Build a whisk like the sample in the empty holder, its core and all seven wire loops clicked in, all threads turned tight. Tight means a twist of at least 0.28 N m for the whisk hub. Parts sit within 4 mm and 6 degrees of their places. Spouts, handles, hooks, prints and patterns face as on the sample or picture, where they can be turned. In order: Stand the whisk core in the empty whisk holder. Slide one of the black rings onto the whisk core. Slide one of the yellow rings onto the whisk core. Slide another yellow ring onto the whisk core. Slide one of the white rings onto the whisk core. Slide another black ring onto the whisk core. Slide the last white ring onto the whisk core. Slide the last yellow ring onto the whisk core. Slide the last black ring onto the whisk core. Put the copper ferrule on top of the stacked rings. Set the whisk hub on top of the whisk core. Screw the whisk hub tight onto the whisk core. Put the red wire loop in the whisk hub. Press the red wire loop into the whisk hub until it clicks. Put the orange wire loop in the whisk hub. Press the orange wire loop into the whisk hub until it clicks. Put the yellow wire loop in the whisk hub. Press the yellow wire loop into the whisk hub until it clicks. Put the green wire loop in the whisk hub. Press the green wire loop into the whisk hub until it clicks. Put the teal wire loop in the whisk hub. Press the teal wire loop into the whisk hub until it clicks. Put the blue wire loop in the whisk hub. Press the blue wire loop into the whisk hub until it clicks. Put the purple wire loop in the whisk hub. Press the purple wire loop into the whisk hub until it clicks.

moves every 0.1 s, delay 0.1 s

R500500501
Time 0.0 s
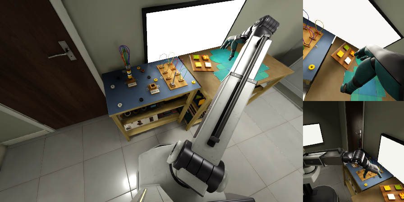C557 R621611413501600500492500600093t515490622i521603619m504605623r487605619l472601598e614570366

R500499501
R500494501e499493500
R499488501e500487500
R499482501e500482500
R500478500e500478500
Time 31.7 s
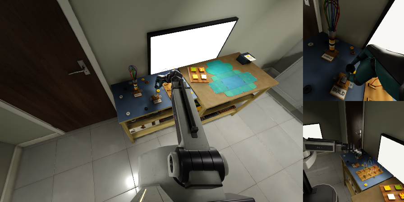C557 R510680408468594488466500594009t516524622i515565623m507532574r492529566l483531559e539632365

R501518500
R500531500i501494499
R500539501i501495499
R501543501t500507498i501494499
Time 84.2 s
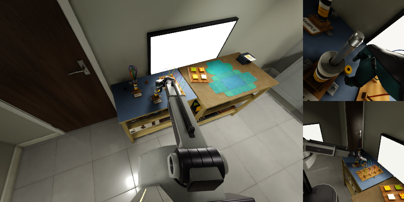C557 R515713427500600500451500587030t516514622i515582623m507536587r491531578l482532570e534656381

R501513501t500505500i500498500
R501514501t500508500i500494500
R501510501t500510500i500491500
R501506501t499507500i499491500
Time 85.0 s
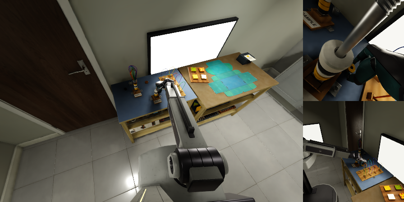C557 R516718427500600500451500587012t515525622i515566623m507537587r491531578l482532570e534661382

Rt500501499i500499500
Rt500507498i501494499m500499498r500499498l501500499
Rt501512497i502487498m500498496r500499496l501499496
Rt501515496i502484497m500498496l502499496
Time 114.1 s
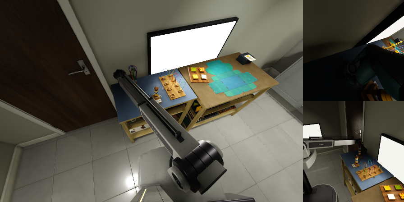C557 R447715449500600500564500577015t515520622i515566623m507533579r492529572l483531563e446660405

R493482487500490500500m500499496r500499496l501500496
R489478477500483500500m500499496r500499496
R487478469500478501500m500499496r500499496
R487480466500476501500m500500496r500500496l500500498
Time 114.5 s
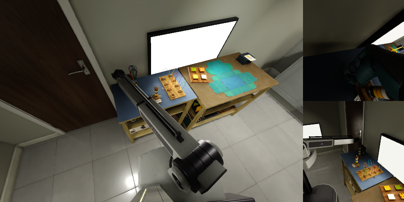C557 R443708441500600500548500588014t515520622i515566623m507532575r492528568l484531559e448652393

R489481465500474500500
R491482465500474500500
R493483465500474501500m500500498r500500497
R495484465500473501500
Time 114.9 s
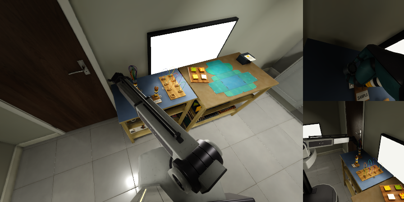C557 R441701422501600500511500599014t515520622i515566623m507532572r492528565l484530557e459646373

R499484466500473501500
R503485467500473501500
R508485467499474501500
R512485468499474500500
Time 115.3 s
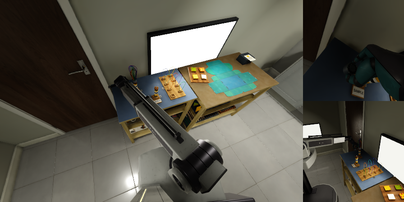C557 R441694407500600501470499595014t515520622i515566623m507532570r492528564l483530556e470640361

R517485470499473500500
R522485472499473501500
R526486475499473501500
R530487478499474500500
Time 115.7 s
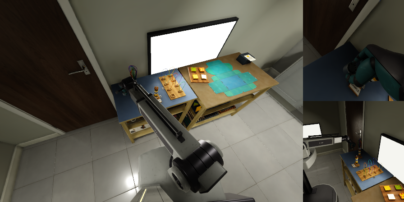C557 R449688393500600501434500575014t515520622i515566623m507532570r492528564l483530556e486634354

R533487482499474500500
R535487485499473501500
R537488489499473501500
R539489493499473500500
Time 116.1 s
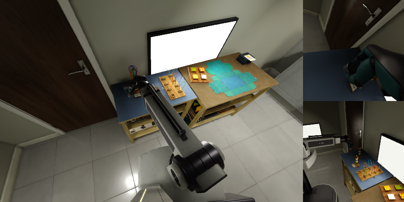C557 R461681388500600502408499539014t515520622i515566623m507532570r492528564l483530556e499629357

R539489498499473500500
R539490503498473500500
R539491507498473499500
R539492511499473499500
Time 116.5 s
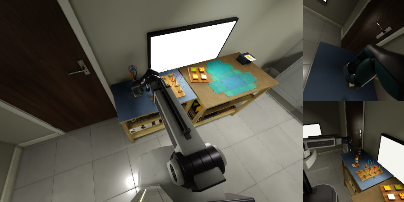C557 R476677387499600501400499505014t515520622i515566623m507532570r492528564l483530556e513625367

R538493515499473500500
R537493518499473500500
R536494521499473499500
R536495523499474499500
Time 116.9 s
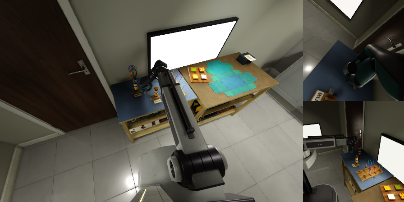C557 R491674393499600502407500464014t515520622i515566623m507532570r492528564l483530556e522623384

R534496525499474499500
R532498525499475499500
R527500523499479499500
R520503517499485499500
